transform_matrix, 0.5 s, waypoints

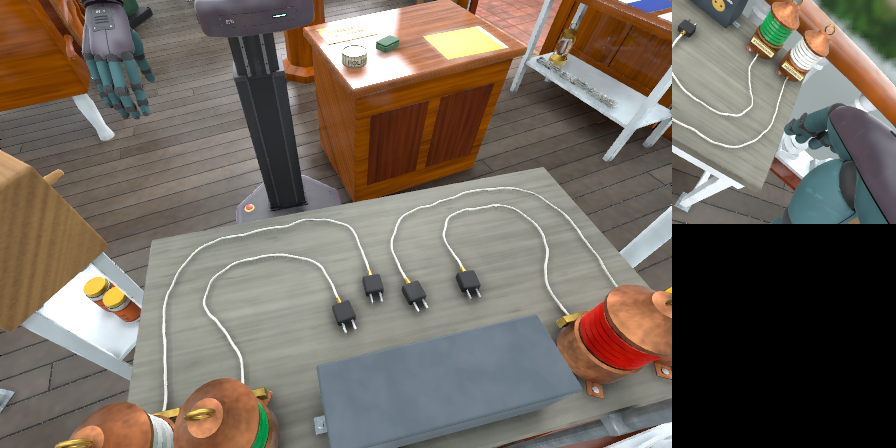R 428 -192 1150, 0 0 -100, 100 0 0, 96, tips 15 -12 123, 21 106 124, 4 106 125, -13 107 122, -28 104 102. Base. Camera 1067 44 1477, -61 10 -78, 21 98 -4
matrix: 0.001 1.000 0.001 0.428 1.000 -0.001 0.002 -0.192 0.002 0.001 -1.000 1.150; gripper: 0.096; thumb: 0.015 -0.012 0.123; index: 0.021 0.106 0.124; middle: 0.004 0.106 0.125; ring: -0.013 0.107 0.122; little: -0.028 0.104 0.102
base: 0.000 0.000 0.000

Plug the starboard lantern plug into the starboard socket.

matrix: 0.000 1.000 -0.001 0.430 1.000 0.000 0.000 -0.189 0.000 -0.001 -1.000 1.149
base: 0.071 0.075 0.000
